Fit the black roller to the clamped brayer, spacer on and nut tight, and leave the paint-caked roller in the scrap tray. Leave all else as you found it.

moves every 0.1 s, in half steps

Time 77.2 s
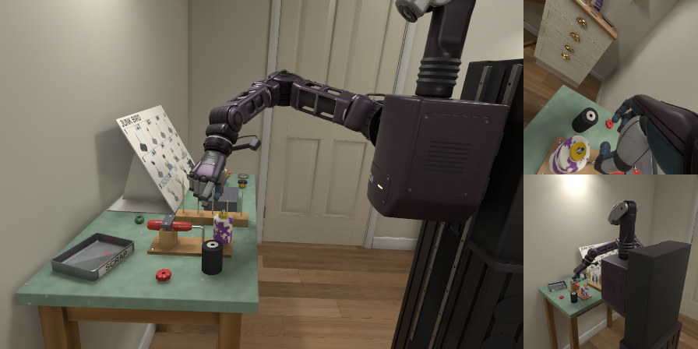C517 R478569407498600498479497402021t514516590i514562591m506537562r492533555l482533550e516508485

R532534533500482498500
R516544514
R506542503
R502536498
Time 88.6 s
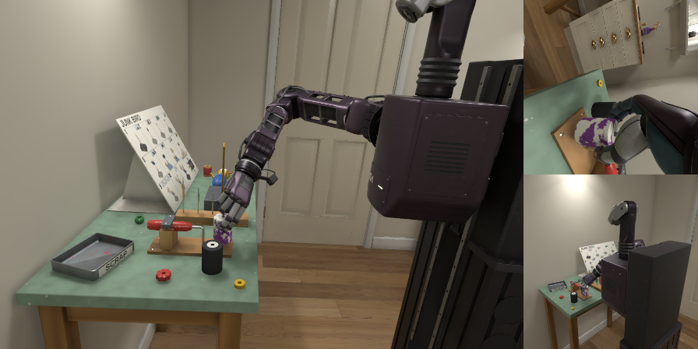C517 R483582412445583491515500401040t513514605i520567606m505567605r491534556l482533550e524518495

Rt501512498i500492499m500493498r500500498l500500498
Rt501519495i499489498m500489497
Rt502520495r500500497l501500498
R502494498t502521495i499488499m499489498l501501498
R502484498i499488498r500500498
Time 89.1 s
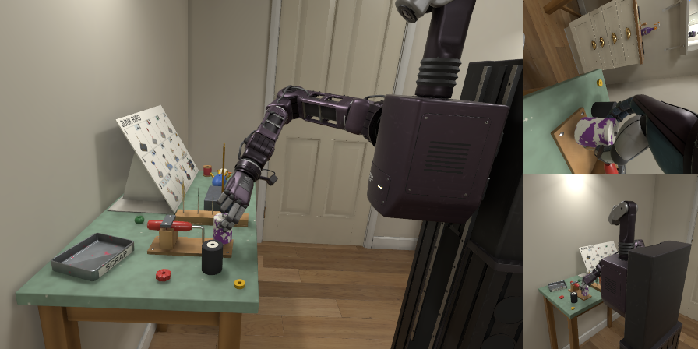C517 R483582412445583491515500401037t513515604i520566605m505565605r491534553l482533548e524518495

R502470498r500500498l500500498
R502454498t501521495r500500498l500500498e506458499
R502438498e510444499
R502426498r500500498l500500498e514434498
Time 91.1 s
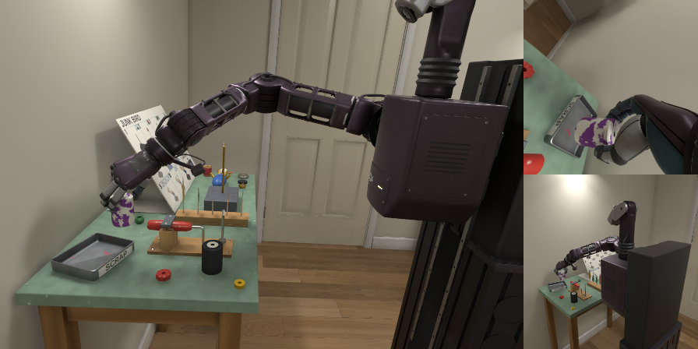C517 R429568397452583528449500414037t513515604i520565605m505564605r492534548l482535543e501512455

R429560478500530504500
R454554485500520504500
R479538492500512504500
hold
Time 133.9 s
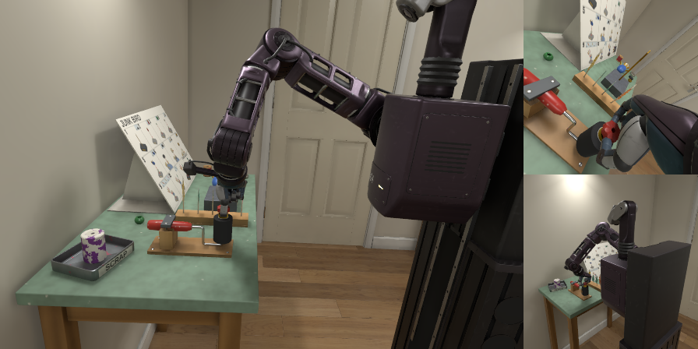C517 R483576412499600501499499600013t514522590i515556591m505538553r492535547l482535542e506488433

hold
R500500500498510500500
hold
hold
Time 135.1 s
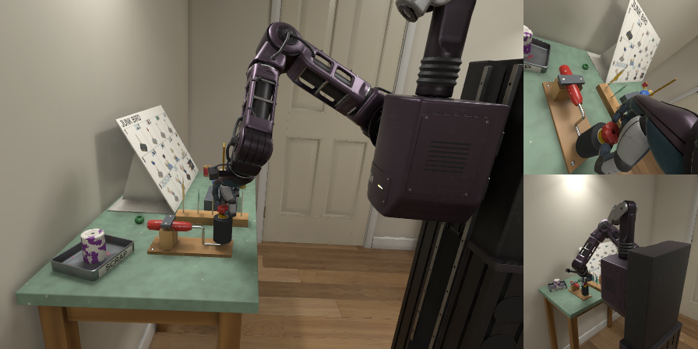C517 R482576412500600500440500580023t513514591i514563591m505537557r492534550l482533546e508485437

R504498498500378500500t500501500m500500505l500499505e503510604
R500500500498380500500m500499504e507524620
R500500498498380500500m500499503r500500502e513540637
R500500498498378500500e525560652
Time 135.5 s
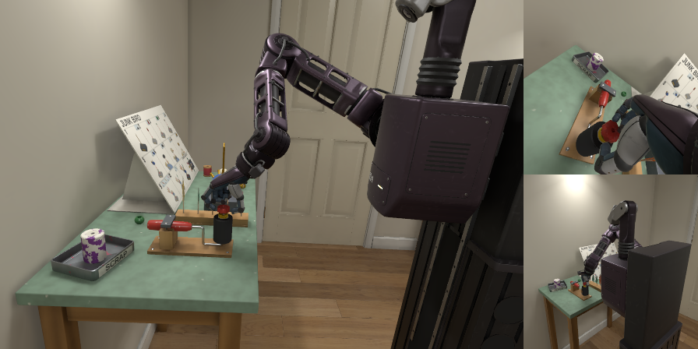C517 R483576412501600500401501514022t513515591i514563592m505536562r492533554l482532549e509488457

R502498498498378502500m500500501r500500502e535584657
R498500500498378502500e546584640
R498500502500378500500l500500501e545548596
R500500500500384500500
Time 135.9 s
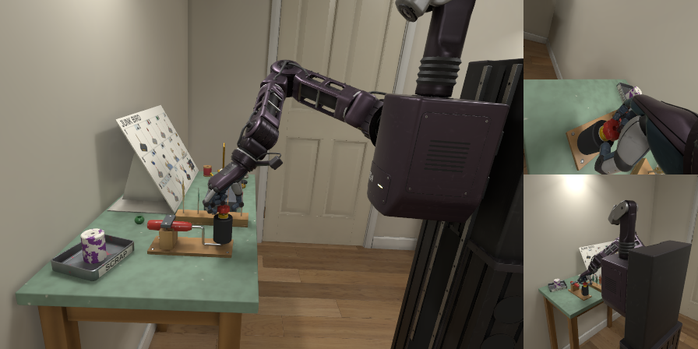C517 R483577413501600502420502440022t513516591i514563592m505536562r492533556l482532550e516500482

R498496496496410500500e515448490
R497496494496440500500
R498498498498462500500e497440452
R498498498500468502500e498476478
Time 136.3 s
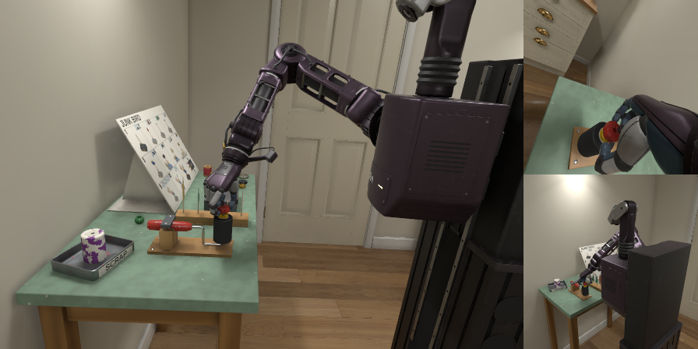C517 R483577412500600500450500413022t513516591i514563592m505536562r492533556l482532550e518490478

R496498500500470502500
R498498498500468500500
R500500502500466500500
R502500498500448500500
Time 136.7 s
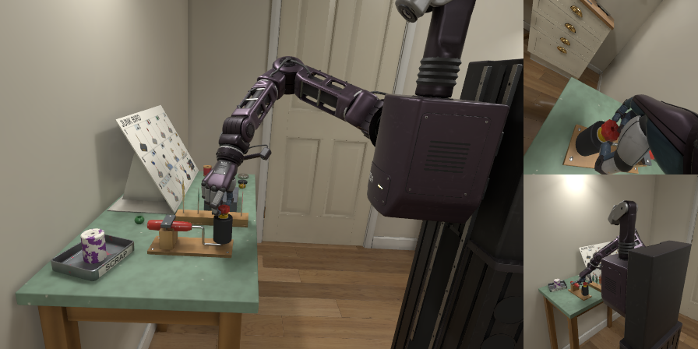C517 R482576412500600500469500405022t513516591i514563592m505536562r492533556l482532550e518498483

R502500498500424500500
R502500498500402500500e478586498
R502500498500388500500
R502500496500388500500
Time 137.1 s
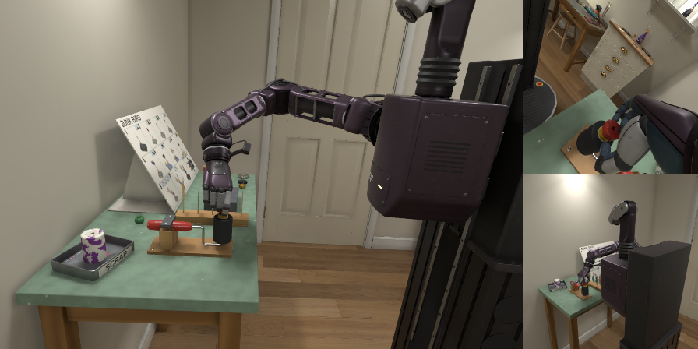C517 R482576412500600500531500405022t513516591i514563592m505536562r492533556l482532550e514514483

R504500496500404500500e457526440
R502500498500428500500
R502500498500462502500
R502500498
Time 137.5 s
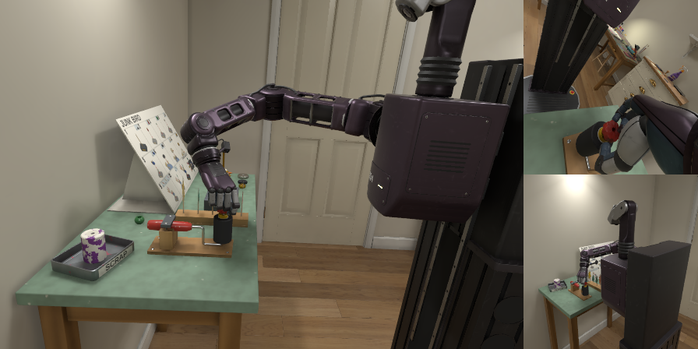C517 R482576412500600499566499425022t513516591i514563592m505536562r492533556l482532550e508518475

hold
R502498498502500500500
hold
hold
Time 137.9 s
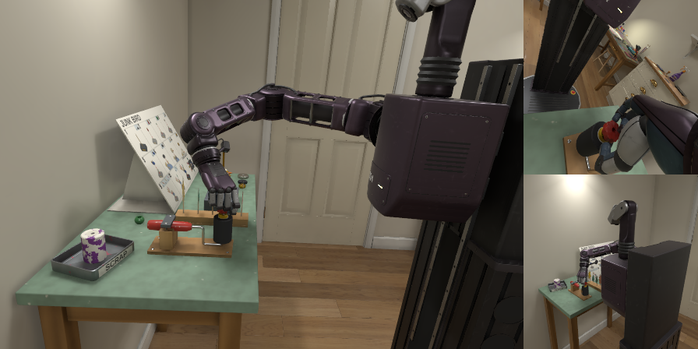C517 R482576412500600500567500425022t513516591i514563592m505536562r492533556l482532550e508517474

Rt501504500i500496500
R502500500500502500500t501505500i500495500
R502500498500504500500i500495500
R502500498i501495500
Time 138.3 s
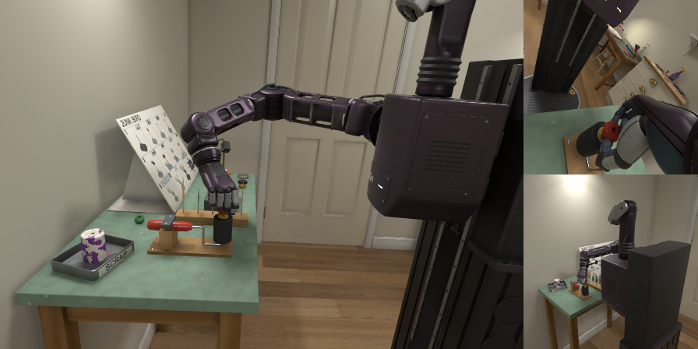C517 R482576412500600500565500424015t514520591i514559592m505536562r492533556l482532550e508518475

R502500498500506500500t500502500i500500499
R502500500500512500500i500501500
R500500500500530500500t500500499i500497499
R500498500500550500500t500503498i501492498m500500498r500500498l501501498
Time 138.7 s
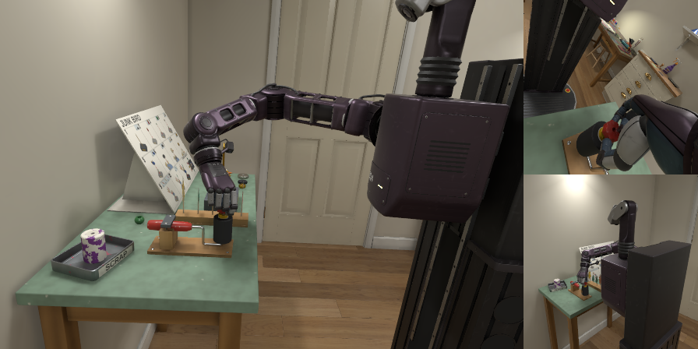C517 R482577412501600500555500417014t514521590i514559592m505536562r492533556l482532550e509517476

R500498500500580502500t501507497i502488496m500500497e534478549
R500498500500600502500r500500497
R500498500500610502500t501509498i502489496m500500497l500500498e541440542
R500498500500606500500r500500498e530416515
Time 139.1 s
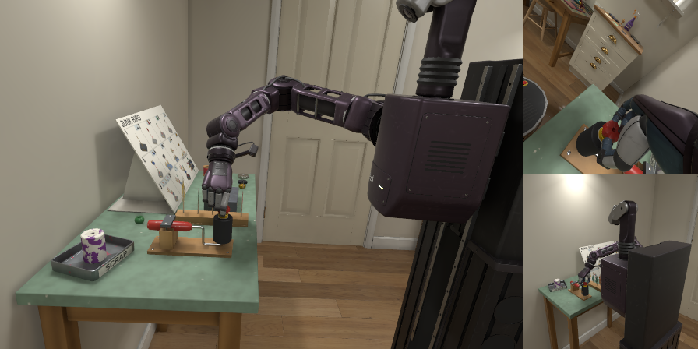C517 R482577412500600501497501400012t514522590i515557591m505537558r492533553l482533548e515511485

R500498500498588500500t501508497m500500497r500500498l500500498
R500498500498564500500r500500498l501500498
R500498500498548500500m500500497r500500498
R502500500500540500500r500500498l500500498e499432456
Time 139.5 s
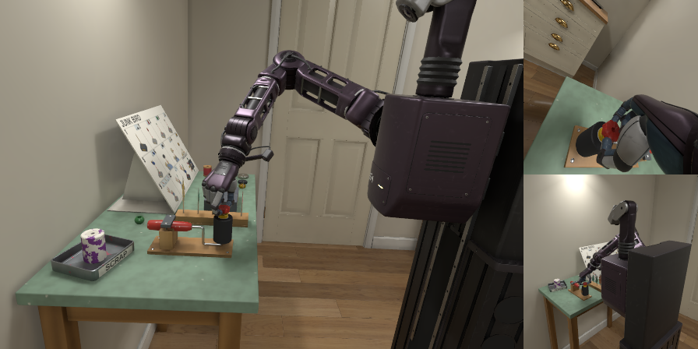C517 R482577412500600500456500410012t514522590i515557592m505537555r492533550l483533545e517495481

R504500500500538500500
R502500500500540500500m500501498r500501498l500500498
R502500502500558500500e502566540
R500500502502586500500
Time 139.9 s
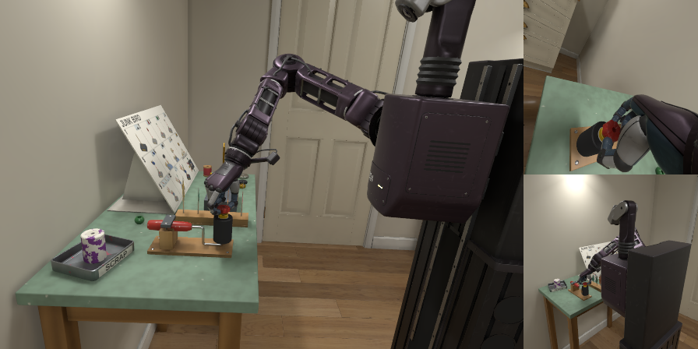C517 R482577412501600500431501428012t514522590i515557592m505538553r492534548l482533543e518497483

R500498500500610500500
R500498500500620502500r499501499l500501500e459534460
R502500500500620502500e450502427
R502500498500620500500e450460391
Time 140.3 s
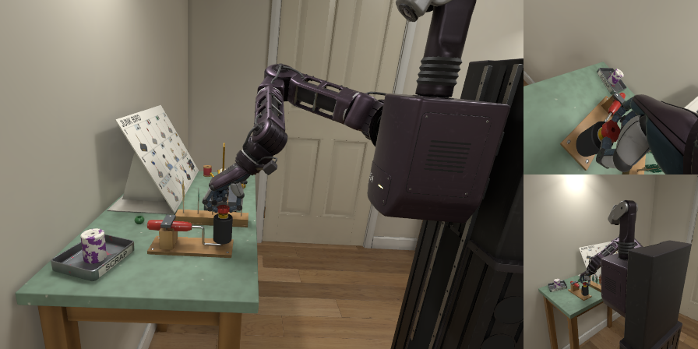C517 R482577412500600500400500495012t514522590i515556592m505538553r491535548l482534543e512504477

R502500500500618500500e459434368
R502500500502620500500e473416346
R502500500502620500500e491418342
R502498500502620500500e501442361
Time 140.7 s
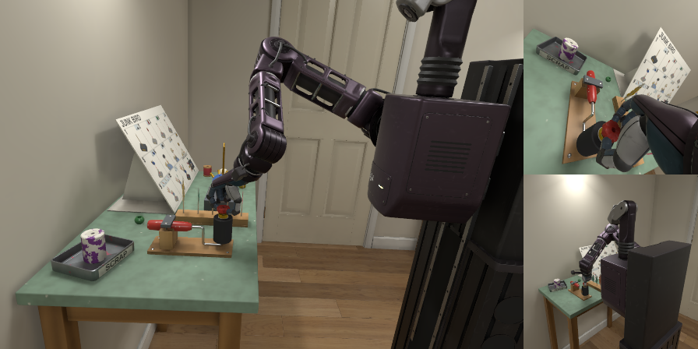C517 R483577412501600500424501566012t514522590i515556591m505538553r491535548l482534543e506491451

R502498500500620500500e505468385
R502500500500620500500e499496418
R502500500500608500500
R502500500500590500500e491520473
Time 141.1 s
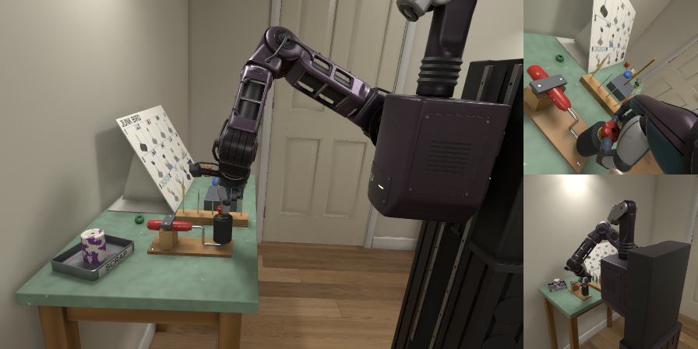C517 R483577412500600500488500599012t514522590i515556591m505538553r491535548l482534543e507487434

R502500500500558500500
R502500500500528500500e501502488
hold
hold
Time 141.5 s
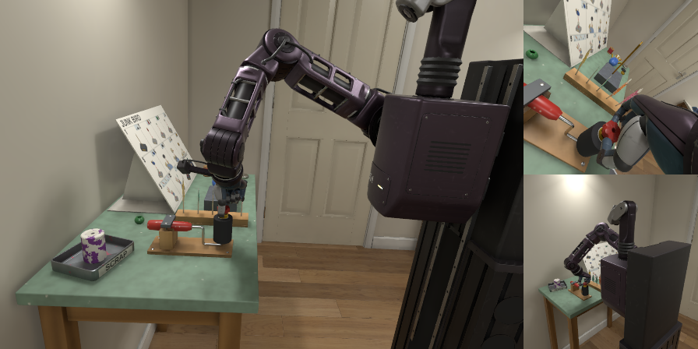C517 R483577412500600500507500600012t514522590i515556591m505538553r491535548l482534543e506489431

Rt501508497r500501499
Rt501504499i501495499r500501500
R502500502500494500500t500499500i500500501r500499500
R502500502500480500500t500498500i500502500r500499500e499500512
R500500500500460500500t499496499i499504499
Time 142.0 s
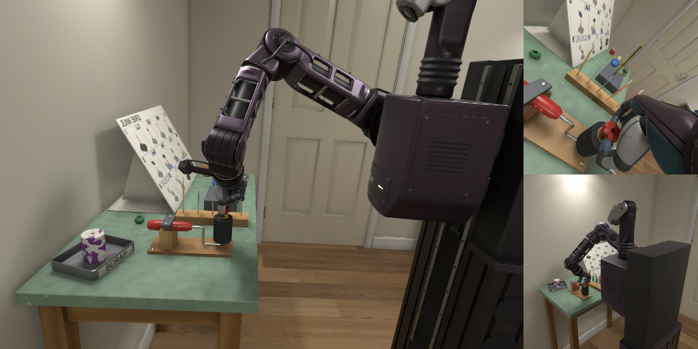C517 R483577412500600500502500600015t514520591i515557592m505538553r491535548l482534543e506489432

R500500500500430500500t499494500i499507499m500499503r500500502l500500501
R500498500500402500500t499494500m500499506r500499503l501498502
R502498500500384500500t500498500i500503500m500499506l500499504e513474547
R502498500500378500500m500500505r500500505e508488572
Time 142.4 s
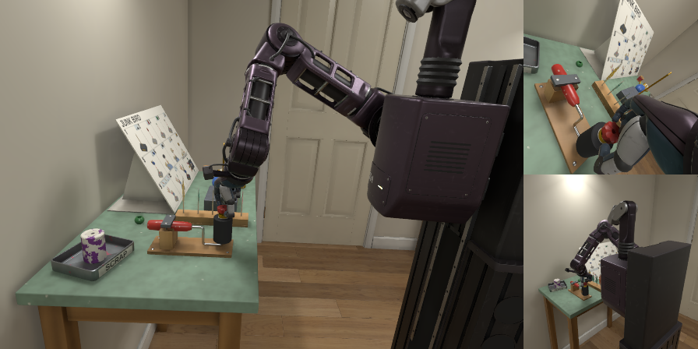C517 R482577412500600500448500586023t513514590i514564591m505536558r491534550l482533545e508485437

R502500500500378500500m500500504r500500504l500500502e503510602
R500500498498378500500t500501500i499500500l500500501e507520618
R500500498498378500500r500500502l500500501e515538637
R500498498498378500500l500500501e527558652
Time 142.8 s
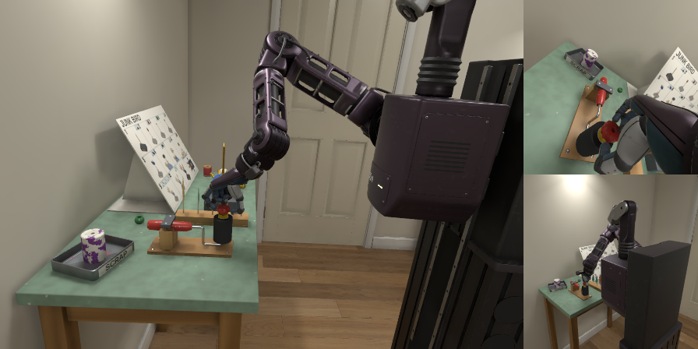C517 R482577412501600500403501524022t514515590i513564591m505536562r492534554l482533548e509488457

R502500498498380500500l501500501e536584659
R500500500498378502500l501500501e546588642
R498500502500380502500l501500501e545546596
R500500500500384500500l500500501
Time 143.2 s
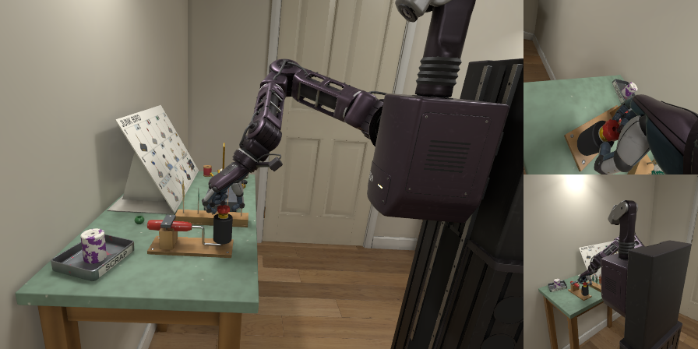C517 R483577413501600501415501448022t513516590i513564591m505536562r492534555l482533549e516501482

R498498496498410500500l500500501
R497496494496442500500
R498498498498462500500e497444454
R496498498500468500500e497470476
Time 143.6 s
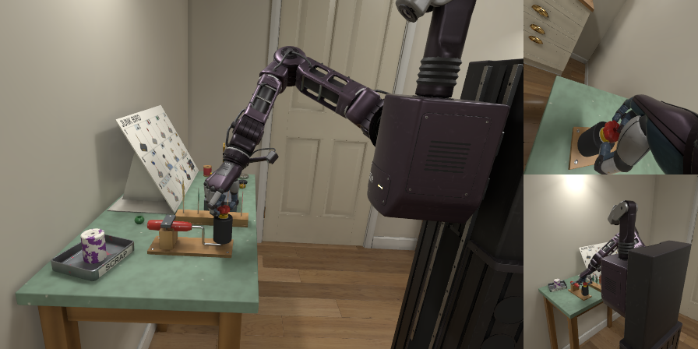C517 R483577412501600500448501415022t513516590i513564591m505536562r492534555l482533550e518491478

R496498498500468502500
R498498498500468500500
R502500502500466500500
R502500500500450500500
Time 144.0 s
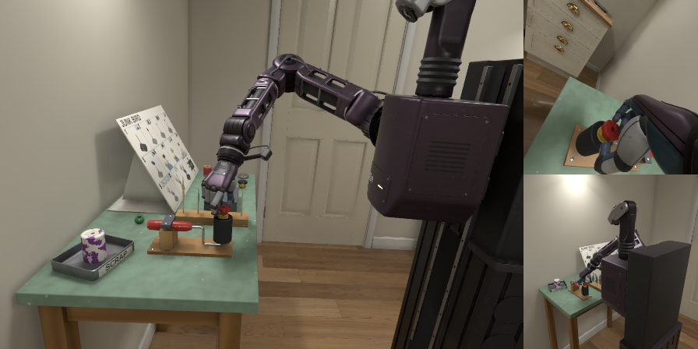C517 R482577412500600500466500406022t513516590i513564591m505536562r492534555l482533550e518498483

R502500498500424500500
R502500498500402500500e478586498
R502500498500388500500
R502500496500388500500
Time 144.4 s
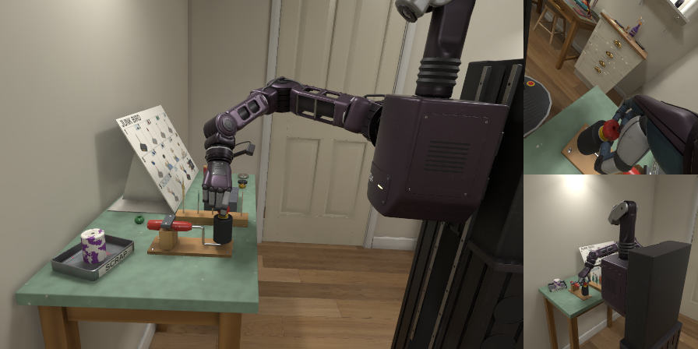C517 R482577412500600501522501402022t513516590i513564591m505536562r492534555l482533550e514514483

R502500496500404500500e457528440
R502500496500428500500
R502498498500460500500
hold
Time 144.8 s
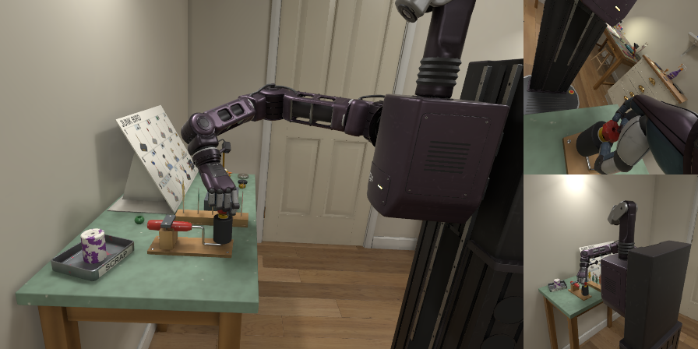C517 R482577412500600499566499425022t513516590i513564591m505536562r492534555l482533550e508518475

R502500500
hold
hold
hold
R502498498500502502500t501505500i501495500
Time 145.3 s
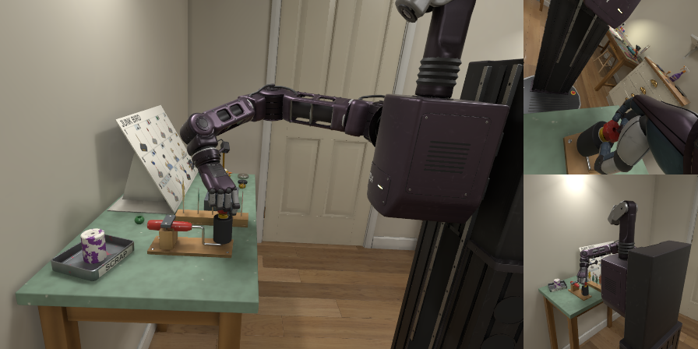C517 R482577412501600500567499425022t513516590i513563591m505536562r492534555l482533550e508518474

hold
R502498498500504500500i501495500
R502500498500504500500t500502500i500495500
R502500498500506500500i499500500
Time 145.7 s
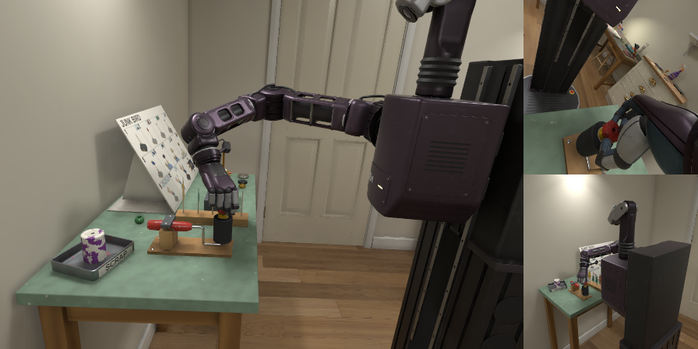C517 R482577412500600500565500424014t514520590i514558592m505536562r492534555l482533550e508518475

R502500500500512500500t500502500i500501500
R500500500500530500500t500500499i501497499
R500500500500550500500t500503498i501492497m500500498r500500498l500500498e522486534
R502500500502578500500t501507498i502488496m500500497
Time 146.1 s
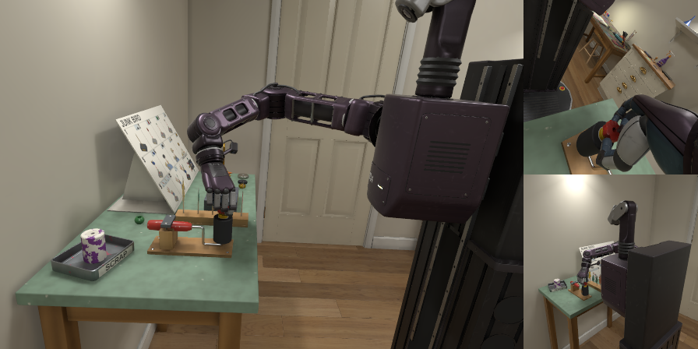C517 R482577412500600500546500411013t514521589i514557591m505536561r492534554l482533549e510517478

R500498500500600500500t501508498r500500497l501500498
R500498500500610500500t501509498i502489496m500500497l501501498e541446544
R498498500500606502500r500500498
R500498500498588502500m500500497r500500498l500500498e517404486
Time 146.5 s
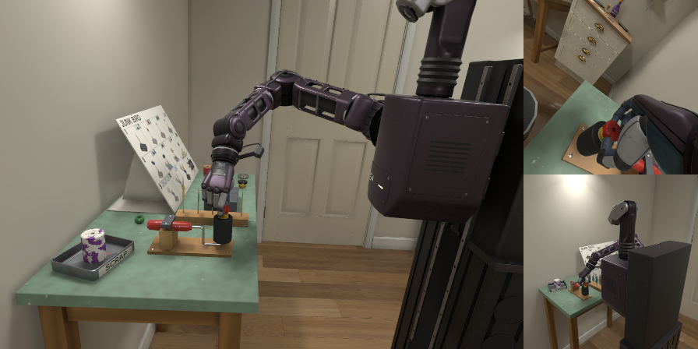C517 R482577412500600501480501402012t514522590i515557591m505536558r492534552l482534547e517507485

R500498500498564502500r500500498l500500498
R500500500498546500500m500500497r500500498
R502500500500540498500e499434456
R502500500500538498500m500500498r500501498l500501498
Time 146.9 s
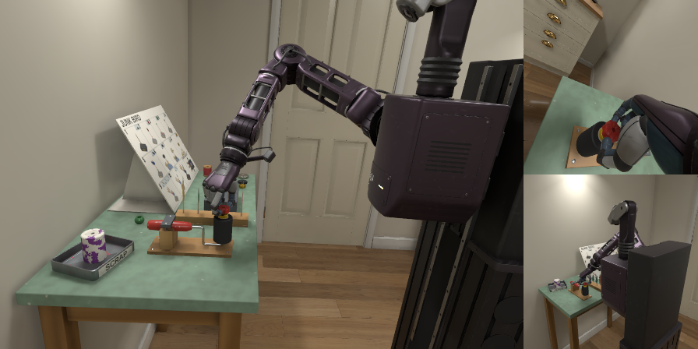C517 R482577412500600500451500413012t514522590i515557591m505536554r492534550l482534545e517491478

R502500500500538500500
R502500502500554500500e505564548
R500500502500584500500m500501499r500501499l500501499
R500500502500608500500e480560502
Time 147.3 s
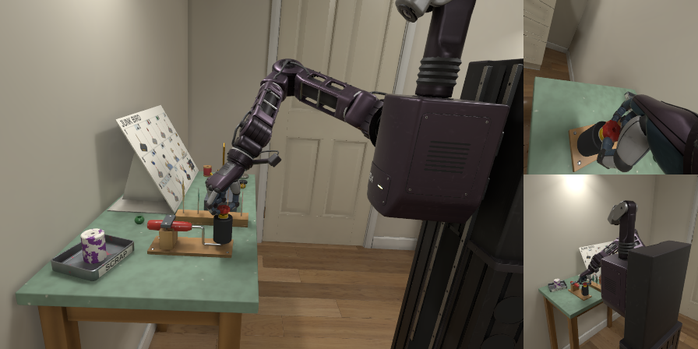C517 R482577412501600500421501439012t514522590i515557591m505537553r492535548l482535543e518500484

R500498502500620502500
R500500500500620502500e450506429
R502500500500620500500e448470395
R502500500502620500500e455432364
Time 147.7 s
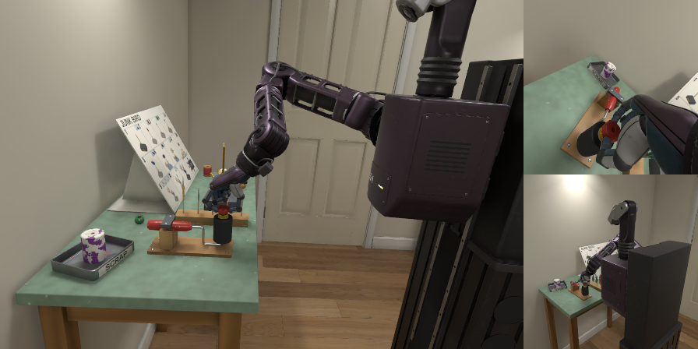C517 R482577412501600499401501512012t514522590i515556591m505537553r492535548l482535543e510502473

R502500500502620500500e471416344
R502500500502620500500e488418340
R502500500502622500500e502436353
R502500500502620500500e505466381
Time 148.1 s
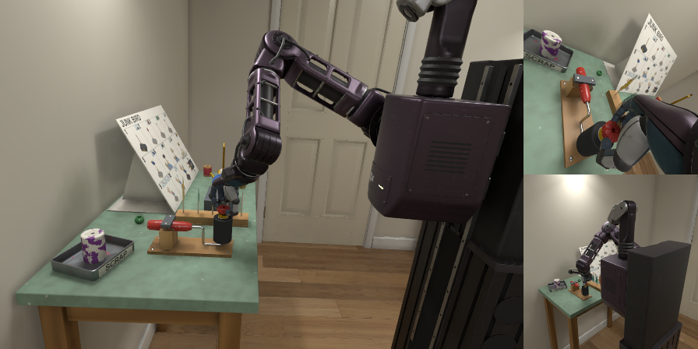C517 R483577412500600500437500578012t514522590i515556591m505537553r492535548l482535543e507488445

R502500500500618500500e501494415
R502500500500608500500
R502500500500590500500e491520473
R502500500500564500500
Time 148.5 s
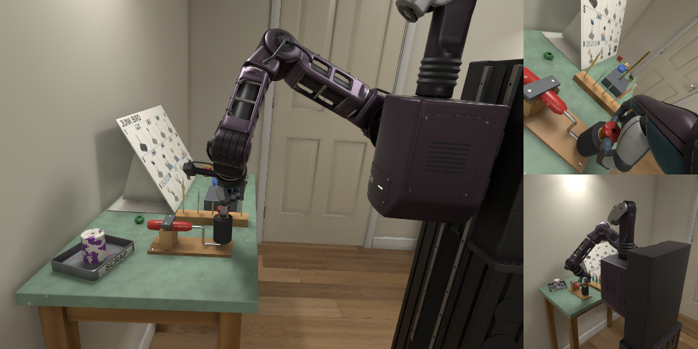C517 R483577412500600500499500600012t514522591i515556591m505537553r492535548l482535543e506489433

Re499504488
hold
hold
hold
Rt501505498i500495498
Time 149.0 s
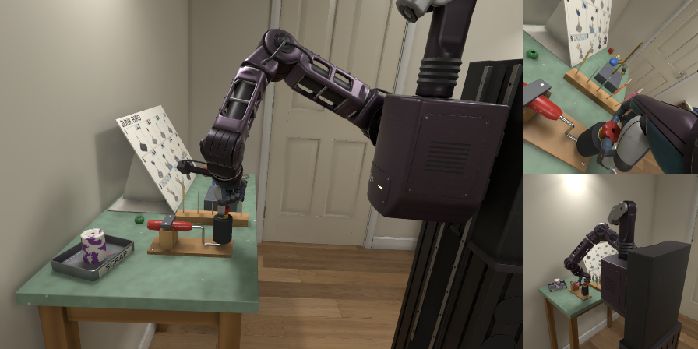C517 R483577412500600500507500600012t514522591i515556591m505537553r492535548l482535543e506489432

R502500502500494500500t499500500i500499500
R502500502500480500500t500498500i500502500e499500512
R502500502500460500500t499496500i500504500
R502500502500428500500t499494500i499507500m500499502r500500501l500500501
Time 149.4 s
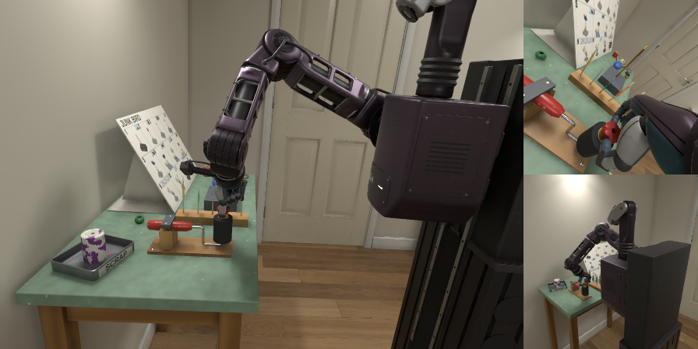C517 R483577412500600500496500600016t514519591i515558592m505537553r492535548l482535543e506489433

R502500500500400500500t499494500m500500505r500500503l501497503
R502498498500382500500i499503500m500499506r500499503l500499503e513474545
R502498498500378500500t501500500m500500505r500499506l500499505e508488572
R502498500500378500500m500500504r500499504l500499503e503510604
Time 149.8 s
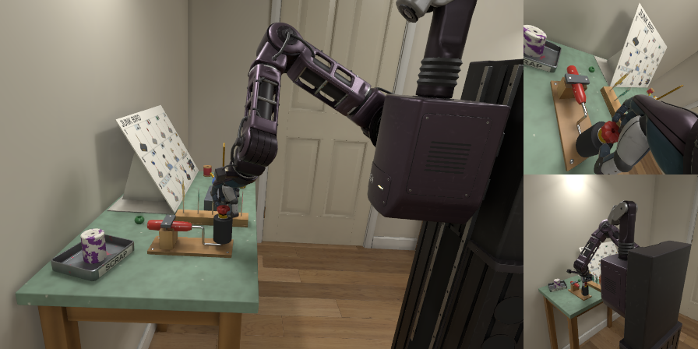C517 R482577412500600500432500574024t513514591i513563592m505536559r492534551l482534546e508485441

R500500500498380500500m500500503r500499504l501499503e507520618
R500500498498380500500r500500502e515536635
R500500498498378500500l500500502e527558652
R502500498500378500500m500500501l500500501e538580661
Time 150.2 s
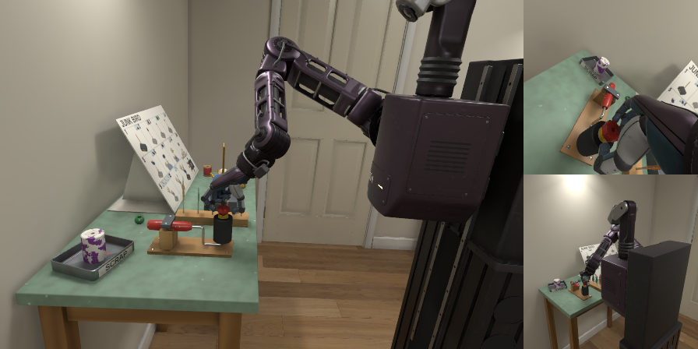C517 R483577412501600500400501504022t514515591i513563592m505536562r492534555l482533549e510491464

R500500500500380500500e546584642
R498500500500378500500
R500500498498382500500
R498498496496410502500
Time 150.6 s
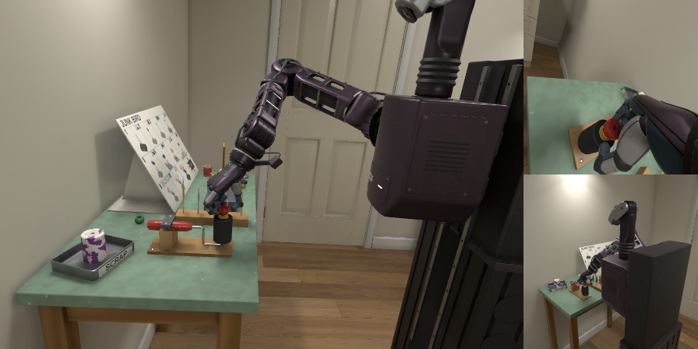C517 R483577413501600502427502432022t514515591i513563592m505536562r492534555l482533550e517498482

R498496496496442500500
R498498498498462500500e498446460
R496498500500468500500e496480480
R498500498500468502500
